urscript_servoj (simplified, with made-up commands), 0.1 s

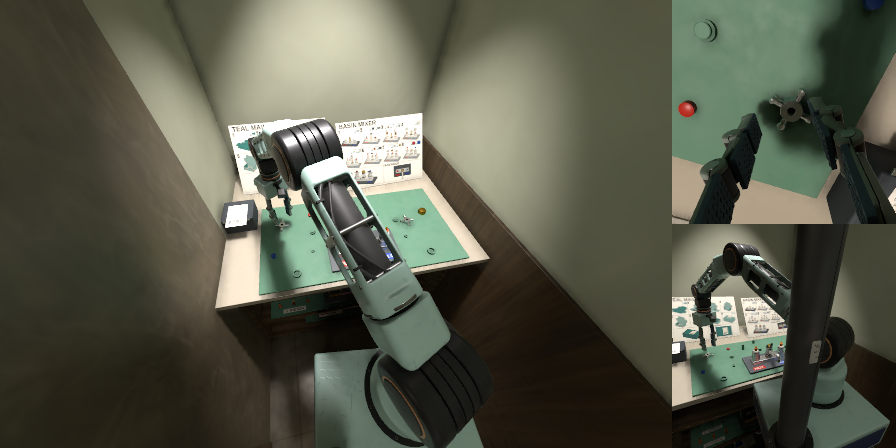R joints -28 58 -2 62 1 60 -15, 601 291 91, 0 -1 -100, -67 75 -1, 49. Torso joints 398. Base. Camera -2 130 712, 66 -5 -75, -8 -100 0
servoj([-0.4926, 1.0070, -0.0343, 1.0875, 0.0224, 1.0546, -0.2663])
rq_move(164)
set_torso([0.398])
set_base([0.000, 0.000, 0.0000])

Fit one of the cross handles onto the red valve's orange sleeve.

servoj([-0.4944, 1.0537, -0.0257, 1.0336, 0.0253, 1.0556, -0.2703])
set_base([0.000, 0.000, -0.0001])
